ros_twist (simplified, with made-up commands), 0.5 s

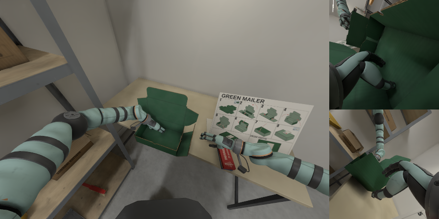R 393 -230 116, 45 44 -77, 34 72 61, 55, tips 13 5 105, 18 73 105, 3 73 105. L 539 19 15, 27 -15 -95, 43 90 -2, 57, tips 11 -6 104, 16 -75 105, 3 -75 105. Base. Head -3 39. Camera 128 -6 614, 71 -4 -70, -5 -100 0

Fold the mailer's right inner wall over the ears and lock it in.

right_twist: {linear: {x: 0.058, y: 0.099, z: -0.015}, angular: {x: -0.06, y: -0.14, z: -0.07}}
right_gripper: {position: 0.055}
right_thumb: {thumb_x: 0.000, thumb_y: 0.000, thumb_z: 0.000}
right_index: {index_x: 0.000, index_y: 0.000, index_z: 0.000}
right_middle: {middle_x: 0.000, middle_y: 0.000, middle_z: 0.000}
left_twist: {linear: {x: 0.001, y: 0.000, z: -0.001}, angular: {x: 0.00, y: 0.00, z: 0.00}}
left_gripper: {position: 0.058}
left_thumb: {thumb_x: 0.000, thumb_y: 0.000, thumb_z: 0.000}
left_index: {index_x: 0.000, index_y: 0.000, index_z: 0.000}
left_middle: {middle_x: 0.000, middle_y: 0.000, middle_z: 0.000}
cmd_vel: {linear: {x: 0.000, y: 0.000}, angular: {z: 0.000}}
head: {pan: 0.00, tilt: 0.00}
